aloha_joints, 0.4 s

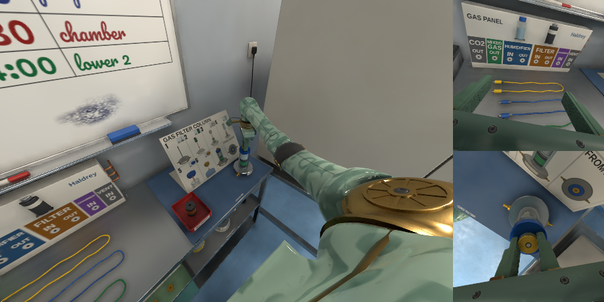R joints 56 34 -10 51 76 -129 154, 545 -493 178, 0 0 -100, 86 -52 -1, 26. L joints -15 103 -48 130 94 66 128, 359 409 211, 94 -12 -31, -12 -99 0, 110. Torso joints 391. Base. Head -37 40. Camera 116 -51 658, 61 -46 -64, -60 -80 0
[-0.268, 1.793, -0.839, 2.261, 1.642, 1.160, 2.240, 1.00, 0.969, 0.591, -0.177, 0.895, 1.332, -2.256, 2.682, 0.24, 0.391, 0.000, 0.000, 0.000, -0.646, 0.697]

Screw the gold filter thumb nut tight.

[-0.268, 1.794, -0.839, 2.261, 1.641, 1.160, 2.240, 1.00, 0.968, 0.596, -0.191, 0.898, 1.345, -2.253, 2.504, 0.33, 0.391, 0.000, 0.000, 0.000, -0.646, 0.697]
